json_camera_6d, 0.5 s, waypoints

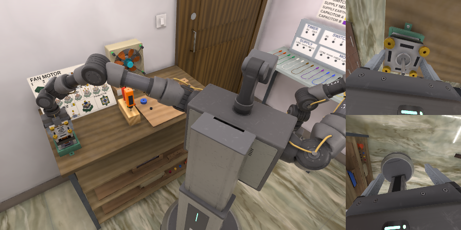R 558 144 1118, -2 74 68, 81 41 -42, 110. L -570 85 1121, 1 77 63, 83 -36 43, 90. Base. Camera 1762, 2 -74 -67
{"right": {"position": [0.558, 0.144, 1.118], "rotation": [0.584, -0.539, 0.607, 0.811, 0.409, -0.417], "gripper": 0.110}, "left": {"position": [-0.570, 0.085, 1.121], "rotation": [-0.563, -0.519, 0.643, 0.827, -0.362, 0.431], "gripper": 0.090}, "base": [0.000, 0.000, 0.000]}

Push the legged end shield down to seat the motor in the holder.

{"right": {"position": [0.559, 0.145, 1.118], "rotation": [0.584, -0.538, 0.608, 0.811, 0.411, -0.416], "gripper": 0.110}, "left": {"position": [-0.565, 0.085, 1.116], "rotation": [-0.562, -0.569, 0.600, 0.826, -0.361, 0.433], "gripper": 0.081}, "base": [0.000, 0.000, 0.000]}
